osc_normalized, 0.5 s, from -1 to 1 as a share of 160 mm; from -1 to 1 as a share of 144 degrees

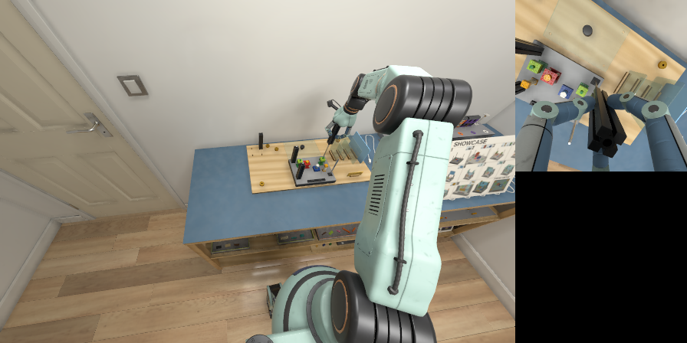R 627 -243 219, 19 1 -98, 1 -100 -1, 19, tips 0 -16 144, 16 8 145, -17 9 145. Base. Head -7 53. Camera 42 200 764, 60 -8 -80, -13 -99 0

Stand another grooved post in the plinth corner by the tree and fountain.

[0.001, -0.002, -0.018, 0.000, 0.000, 0.000, 0.94, 0.000, 0.000, 0.000, 0.000, 0.000, 0.000, 0.000, 0.000, 0.000, 0.000, 0.000, 0.000, 0.000, 0.000]
